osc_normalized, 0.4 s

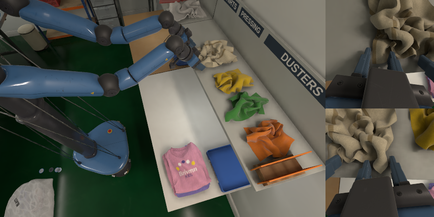R 830 -91 418, 66 10 -74, 15 -99 0, 44. L 845 38 420, 66 -15 -74, -23 -97 -1, 41. Base. Camera 504 -635 1002, 11 50 -86, 96 -26 -3

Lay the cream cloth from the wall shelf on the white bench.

[0.000, 0.000, -0.008, 0.000, 0.000, 0.000, 0.26, -0.002, 0.000, -0.009, 0.000, 0.000, 0.000, 0.30, 0.000, 0.000, 0.000]
